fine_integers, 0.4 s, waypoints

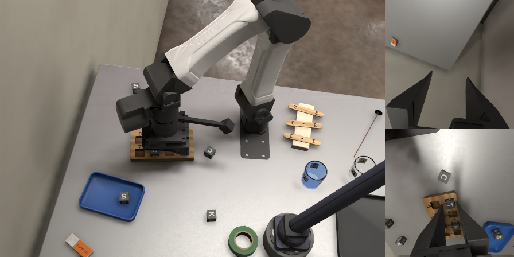R 227 -202 38, 0 -1 -100, -8 100 -1, 30. L 319 329 129, 57 -15 -81, 1 98 -18, 75. Camera 217 345 973, 0 -54 -84, -100 -4 3
22747,-20229,3790,1276,-31345,138,2994,31945,32888,12936,-540,25222,-2317,7500

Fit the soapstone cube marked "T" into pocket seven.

22686,-20196,3152,1276,-31345,138,2995,31948,32882,12939,-537,25222,-2318,7500
